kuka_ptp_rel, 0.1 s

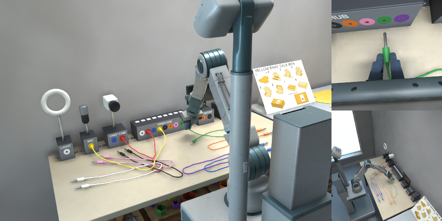R joints -1 32 -14 105 41 18 -46, 663 -86 53, 50 0 -87, 0 -100 0, 13. Torso joints 420. Base. Camera -633 593 703, 86 -37 -35, -41 -91 -6

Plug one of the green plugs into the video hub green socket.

PTP_REL {A1 -0.19, A2 0.40, A3 -0.24, A4 -0.71, A5 -0.18, A6 0.34, A7 0.38}
GRIP(0.3)
